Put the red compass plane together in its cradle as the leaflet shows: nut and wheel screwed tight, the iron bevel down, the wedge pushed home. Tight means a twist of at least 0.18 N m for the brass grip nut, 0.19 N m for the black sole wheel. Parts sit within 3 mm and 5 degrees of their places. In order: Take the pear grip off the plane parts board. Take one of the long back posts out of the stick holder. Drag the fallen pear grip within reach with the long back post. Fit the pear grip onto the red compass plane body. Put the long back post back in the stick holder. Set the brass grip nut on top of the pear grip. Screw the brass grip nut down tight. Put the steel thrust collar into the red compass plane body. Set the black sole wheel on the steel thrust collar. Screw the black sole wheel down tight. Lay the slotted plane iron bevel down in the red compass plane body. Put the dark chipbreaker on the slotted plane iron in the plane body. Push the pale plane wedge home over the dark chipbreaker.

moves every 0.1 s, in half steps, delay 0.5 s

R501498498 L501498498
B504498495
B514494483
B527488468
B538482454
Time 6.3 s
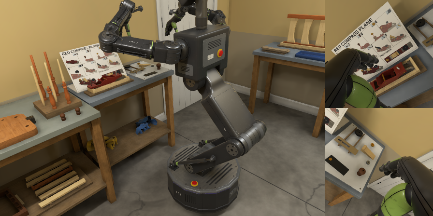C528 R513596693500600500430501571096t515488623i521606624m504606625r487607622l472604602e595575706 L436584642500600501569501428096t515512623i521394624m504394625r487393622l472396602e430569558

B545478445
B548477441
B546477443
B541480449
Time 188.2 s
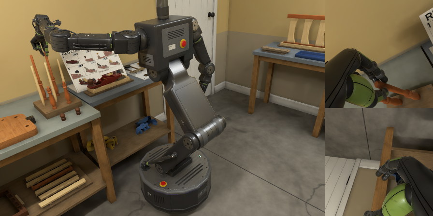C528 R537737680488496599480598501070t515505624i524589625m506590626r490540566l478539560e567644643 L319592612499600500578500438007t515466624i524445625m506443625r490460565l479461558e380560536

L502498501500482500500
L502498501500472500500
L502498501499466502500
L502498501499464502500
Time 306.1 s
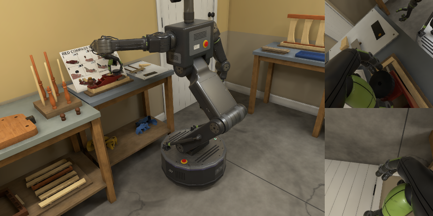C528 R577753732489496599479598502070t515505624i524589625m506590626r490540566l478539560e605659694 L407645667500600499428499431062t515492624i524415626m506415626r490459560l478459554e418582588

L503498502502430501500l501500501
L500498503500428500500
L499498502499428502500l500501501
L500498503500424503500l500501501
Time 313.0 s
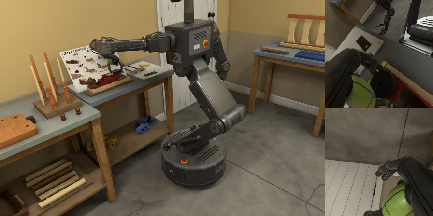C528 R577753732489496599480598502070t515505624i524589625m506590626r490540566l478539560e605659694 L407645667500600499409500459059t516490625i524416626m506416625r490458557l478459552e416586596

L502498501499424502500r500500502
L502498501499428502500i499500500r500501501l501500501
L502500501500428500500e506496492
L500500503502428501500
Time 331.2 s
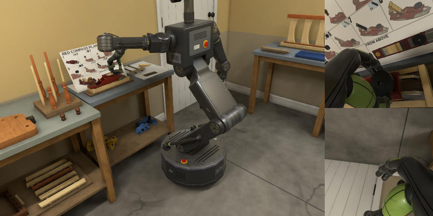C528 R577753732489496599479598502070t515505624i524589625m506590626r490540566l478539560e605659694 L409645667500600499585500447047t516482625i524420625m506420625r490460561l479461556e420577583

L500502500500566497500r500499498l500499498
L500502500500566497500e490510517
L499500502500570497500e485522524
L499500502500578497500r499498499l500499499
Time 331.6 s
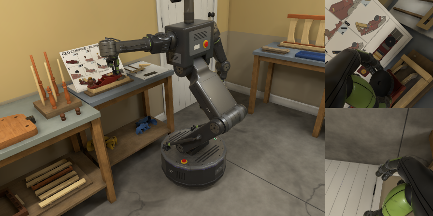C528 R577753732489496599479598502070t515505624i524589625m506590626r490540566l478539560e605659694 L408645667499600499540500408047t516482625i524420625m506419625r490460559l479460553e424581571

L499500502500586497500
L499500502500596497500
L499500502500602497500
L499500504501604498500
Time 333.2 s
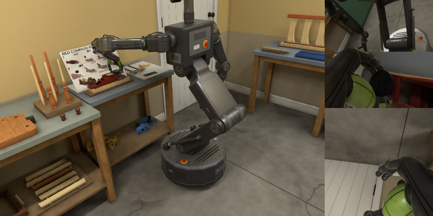C528 R577753732489496599479598502070t515505624i524589625m506590626r490540566l478539560e606660694 L407646667501600500401501512047t517483625i524421625m506420625r490457556l478458551e415585610

L503498495500398503500t500508500i500493500m500494500r500501502l500501501e509498401
L503498495500396503500t499506500i500498500m500498500r500502506l500502503
L504498498502396501500r500502505l500502505
L504498501502396501500t499500500r500502504e528494409
L503498502500404500500r500501505l501501505
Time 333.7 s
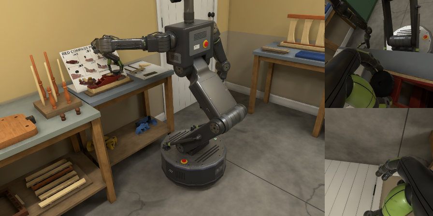C528 R577753732489496599479598501070t515505624i524589625m506590626r490540566l478539560e606660694 L407646667500600499400500497051t516485625i524419625m506419626r490457556l478458551e415585607

L503498502500414500500l501501504
L503500502500422503500r500499503
L503498502500426503500r500500502
L502498504500430500500l501500501
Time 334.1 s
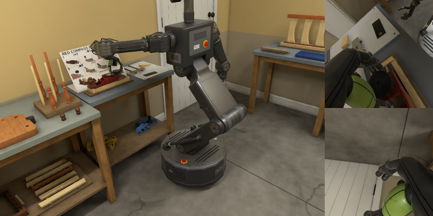C528 R577753732489496599479598502070t515505624i524589625m506590626r490540566l478539560e605659694 L408646666500600499430499428062t516492625i524414625m506414626r490459560l478460553e418585586

L500498503500430500500
L500498503500428503500
L499498504500426503500
L499498504499422502500
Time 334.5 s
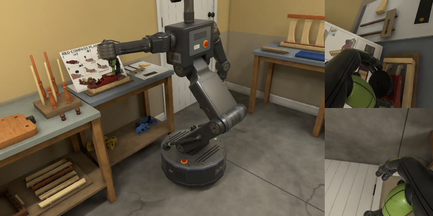C528 R577753732489496599479598502070t515505624i524589625m506590626r490540566l478539560e605659694 L408646666500600499489499401061t515491625i524415625m506415626r490460565l478461559e423584573

L499498504499414502500
L500498507500408503500e471486568
L498498506500402503500
L497496505499396502500
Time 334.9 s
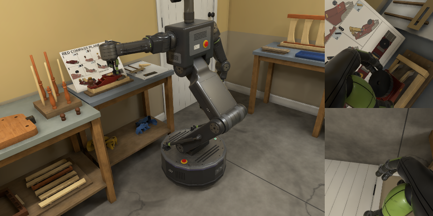C528 R577753732489496599479598502070t515505624i524589625m506590626r490540566l478539560e605659694 L409646666500600499541499409061t515491625i524415625m506415626r490460566l479461560e425585570

L499498504497394500500e477492611
L499500504497396500500
L498500503497396500500e494492601
L499500502497394500500e501470594
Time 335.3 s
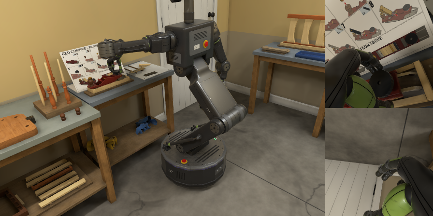C528 R577753732489496599479598502070t515505624i524589625m506590626r490540566l478539560e605659694 L409646667501600500587500450061t515491625i524415625m506415626r490460566l479461560e420584580

L499498502497394500500e510448589
L500496500497412500500e513456568
L500494500498452499500
hold
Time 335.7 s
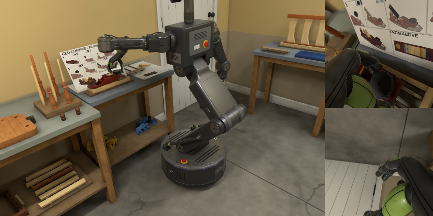C528 R577753732489496599479598501070t515505624i524589625m506590626r490540566l478539560e606659694 L408645668500600501597500525061t515491625i524415625m506415626r490460566l479461560e416582601

L501500498500498500500
hold
hold
L501500498t500497500i500505500m500505500
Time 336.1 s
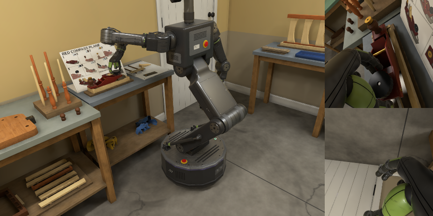C528 R577754732489496599479598501070t515505624i524589625m506590626r490540566l478539560e605660694 L408646668500600500554500584061t515491625i524415625m506415626r490460566l479461560e417575619

L501502496498502499500
Lt500497500i500505500m500505500
L498498499500502500500t500497500i500505500m500506500
L500498500t500496500i500505500m500506500
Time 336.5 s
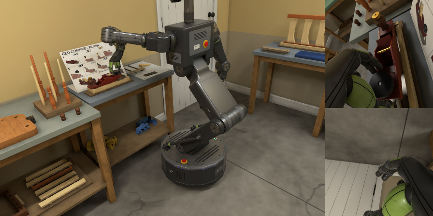C528 R577753732489496599479598501070t515505624i524589625m506590626r490540566l478539560e605659694 L408645668500600500548500588061t515491625i524415625m506415626r490460566l479461560e417574620

L502498501500502500500i500505500m500500499
L502498501500504500500t500496499i500499500m500499499
L502498501500510500500t500495499i499503500m500504499
L502498501501546498500t500485498i499509499m500511498r500499498l500500498
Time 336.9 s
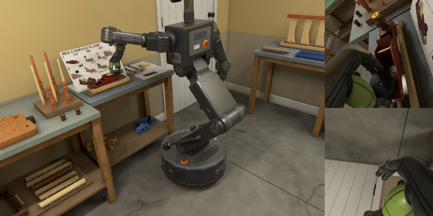C528 R577753732489496599479598501070t515505624i524589625m506590626r490540566l478539560e605659694 L408646667500600499549501587053t515488625i524421625m506420626r490460566l479461560e417574620

L503500500501586498500t501475495i498516497m500516496r500500497e498484452
L503498500501604498500t501473494i499516497m500516496l501500497
L504498498501608498500t501472493i499516497m500517496r500500497
L504500498501608498500r500500497l501499497e505502400
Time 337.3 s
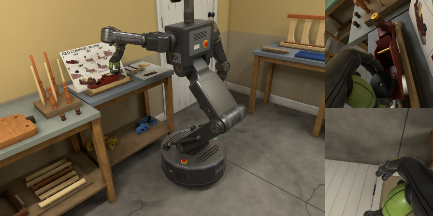C528 R577753732489496599479598501070t515505624i524589625m506590626r490540566l478539560e605659694 L408646667500600499551500586050t516486625i524421626m506420625r490460566l479461560e417574619

L505500496501608498500e511520385
L505500496501610498500t500472493r500500497l500500498
L503502495500608497500i498516497l500500498
L503502495500600497500
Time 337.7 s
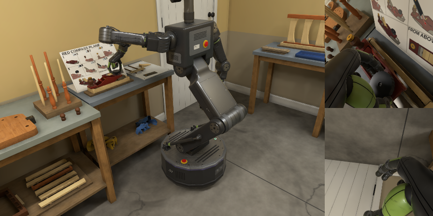C528 R577753732489496599479598502070t515505624i524589625m506590626r490540566l478539560e605659694 L408646667501600499592500539046t516484624i524423625m506423625r490460563l479461557e417572610

L505502493500588497500r500499497l500499498
L503502492501582496500
L503502492501576496500
L503502492500570497500r500499499l500499499
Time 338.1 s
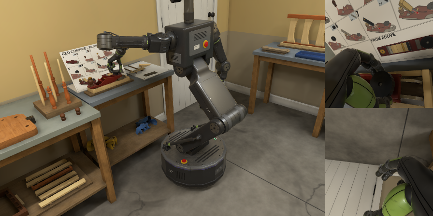C528 R577753732489496599480598502070t515505624i524589625m506590626r490540566l478539560e606660694 L408646667500600499591500459046t516484624i525423625m507422625r490460560l479460554e419576587

L502502494498566496500
L500502493498566496500
L500502493498568496500m499518495r500499499e490514515
L500502493498572496500e484524526
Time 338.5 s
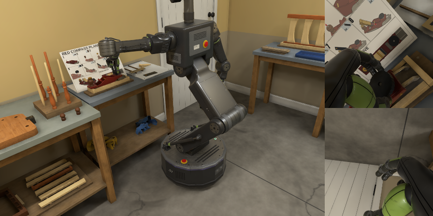C528 R577753732489496599480598501070t515505624i524589625m506590626r490540566l478539560e606660694 L408645667500600500547500412046t516483624i525423625m507422626r490459557l479460552e424581572

Re500500497 L499502494498582496500e480526542
L499502494500590497500
L498500496500578497500
L498500496497554498500
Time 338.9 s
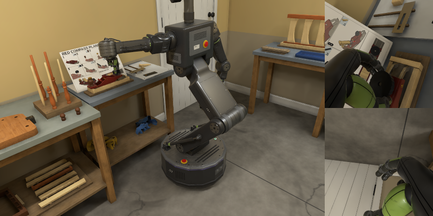C528 R577753732489496599479598501070t515505624i524589625m506590626r490540566l478539560e606660694 L408645667499600500499500400046t515483624i524423625m507422626r490459557l478459551e424582571

L498500496497540498500
L498500496498538499500
L498500496497536500500
L498500496497536500500
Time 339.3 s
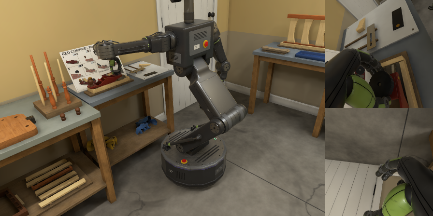C528 R577753732489496599479598502070t515505624i524589625m506590626r490540566l478539560e606659694 L408646666500600501442501419046t515483624i524423625m506422626r490458556l478459551e420587579

L497500498498536499500
L497498498498536499500
L497498498497538500500
L497498498497536500500t503473493r499499500
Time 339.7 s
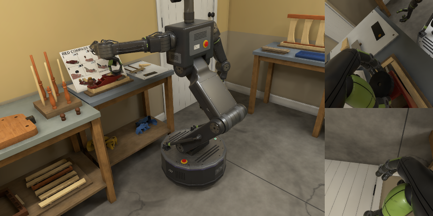C528 R577753732489496599479598501070t515505624i524589625m506590626r490540566l478539560e606659694 L408646666500600501417500444046t514483624i524423625m506422626r490458556l478459551e417588590

L497498498498524499500
hold
hold
L498498499499508502500e499492509
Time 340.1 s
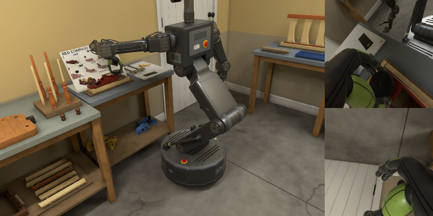C528 R577753732489496599479598501070t515505624i524589625m506590626r490540566l478539560e606659694 L408646666500600500406501466046t514483624i524423625m506422626r490458556l478459551e416588596

L498498499499514502500e498494516
L498498499500516500500
L498498499498518499500
L498498499497518500500
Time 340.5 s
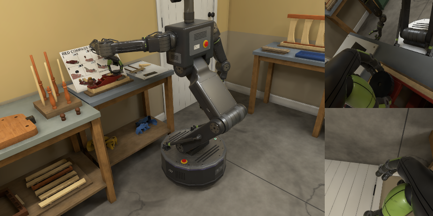C528 R577753732489496599479598501070t515505624i524589625m506590626r490540566l478539560e606659694 L408646666501600500402501480046t515483624i524423625m506422626r490457556l478459551e416589601

L498498499499516502500
L498498499500510500500
hold
hold
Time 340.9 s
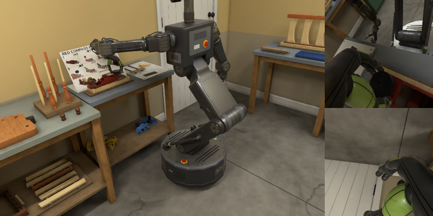C528 R577753732489496599479598501070t515505624i524589625m506590626r490540566l478539560e605659694 L408646667500600500400501490046t515483624i524423625m506422625r490457556l478459551e415588603

L500498500499506502500
L500498500500512500500
L500498500500514500500
L500498500498514499500
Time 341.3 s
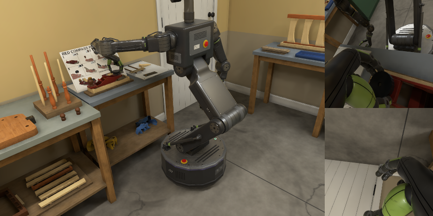C528 R577753732489496599479598501070t515505624i524589625m506590626r490540566l478539560e605659694 L408646667500600500400500500046t516484624i524423625m506422625r490457556l478459551e415588606

L500498500498514499500
L500498500500514500500
hold
L500498500499504502500
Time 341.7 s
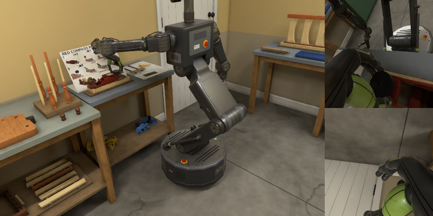C528 R577753732489496599479598501070t515505624i524589625m506590626r490540566l478539560e605659694 L408646667501600500400500506046t516484624i524423625m506423625r490457556l478459551e415588607

hold
hold
L500498500500498500500t500486498i499508499m500508498
Lt499500500i500501500m500501500
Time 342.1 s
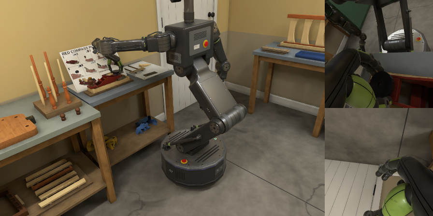C528 R577753732489496599479598501070t515505624i524589625m506590626r490540566l478539560e605659694 L408646667501600500401501516046t516484624i524424625m506423625r490457556l478459551e415589610

Lt500502500i500498500m500498500
L500498500500498500500t500504500i500496500m500496500e500492497
Lt500508500i500492500m500492500r500501502l500501502
L500498500500492500500t500507500i500492500m500492500r500502504l500501504
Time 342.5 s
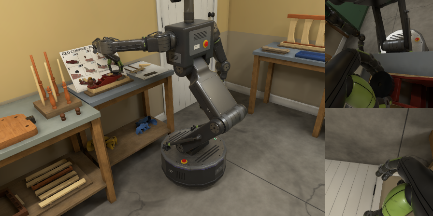C528 R577753732489496599479598501070t515505624i524589625m506590626r490540566l478539560e605659694 L408646667500600500401500517046t516484624i524423626m506423625r490457556l478459551e415589610

L502500501499460502500t500504500i500496500m500496500r500501503l500501503
L503500500499424502500t500499500m501500500r500501507l501501505
L502498497502406501500t500499500l501501504e505496410
L502498497502400501500t500499500l501501504
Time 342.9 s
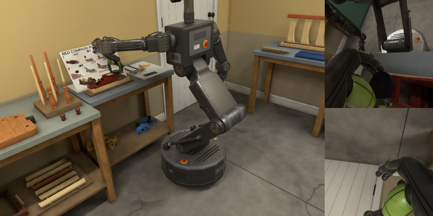C528 R577753732489496599479598501070t515505624i524589625m506590626r490540566l478539560e606659694 L407646667500600500401500516052t515487624i524420626m506419626r490457556l478459551e415588610

L504498498500398500500r500500502
L504498501500400500500
L504498501500402503500
L503498502500404503500
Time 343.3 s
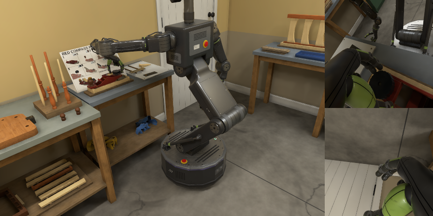C528 R577753732489496599480598501070t515505624i524589625m506590626r490540566l478539560e606659694 L408646667500600499403500478063t515492624i524415626m506414626r490459562l478460556e415588603

L503498502502412501500
L503498502502422501500e517492463
L502498504500428500500
L502498504500428500500
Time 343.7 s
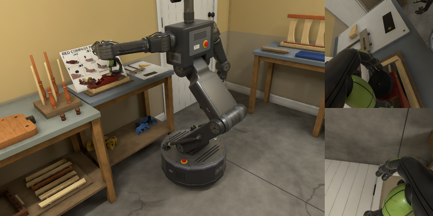C528 R577753732489496599479598502070t515505624i524589625m506590626r490540566l478539560e606659694 L408646666500600499444499417062t515492624i524415626m507415626r490459565l479461559e419588583

L500500503499428502500
L500498503499438502500
L499496504502466501500
hold
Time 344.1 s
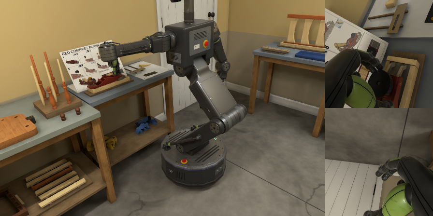C528 R577753732489496599479598502070t515505624i524589625m506590626r490540566l478539560e605659694 L408646666500600499504499400062t515492624i524415626m507415626r490459565l479461559e424587571

hold
L500500500
hold
hold
